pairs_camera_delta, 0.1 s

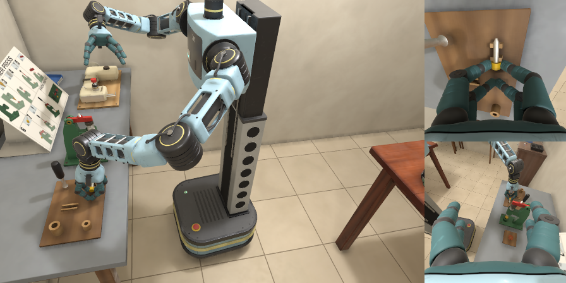R -397 -307 1037, 31 90 -31, -88 15 -45, 112, tips 19 -66 131, 19 66 131, -19 66 131, -19 -66 131. L -406 172 938, -24 75 61, 95 6 31, 10, tips 18 14 130, 19 -12 131, -19 -5 130, -19 6 130. Base. Camera 1574, 4 -75 -66

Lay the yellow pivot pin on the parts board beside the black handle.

R: position x=+0 y=+0 z=+0 rotation rx=+0.0 ry=+0.0 rz=+0.0 | L: position x=+0 y=-5 z=-4 rotation rx=-0.1 ry=-0.1 rz=+0.2 grip=-10 thumb thumb_x=+0 thumb_y=-14 thumb_z=-6 index index_x=+0 index_y=+22 index_z=-11 middle middle_x=+0 middle_y=+19 middle_z=-11 ring ring_x=+0 ring_y=-19 ring_z=-11 | base forward=+0 left=+0 turn_left=+0.0
